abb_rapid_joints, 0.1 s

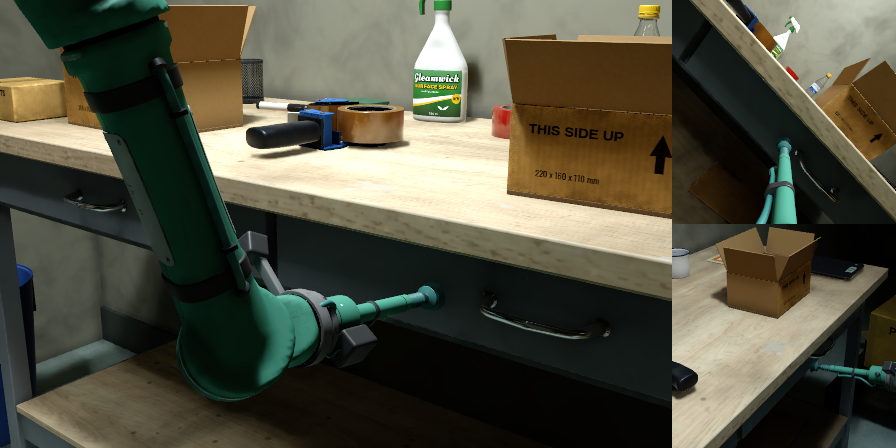R joints 78 24 72 67 -14 -78 156, 362 -631 781, 70 -70 -16, -30 -49 82, 40. Torso joints 510. Camera -440 -443 1095, 96 -9 -27, -10 -100 0
MoveAbsJ [78.0,23.8,71.8,66.9,-13.8,-78.4,155.9], vmax, fine, tool0;
g_MoveTo 40.0;
Set_torso [509.7];

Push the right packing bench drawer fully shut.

MoveAbsJ [79.6,15.2,70.5,76.3,-20.1,-69.8,154.2], vmax, fine, tool0;
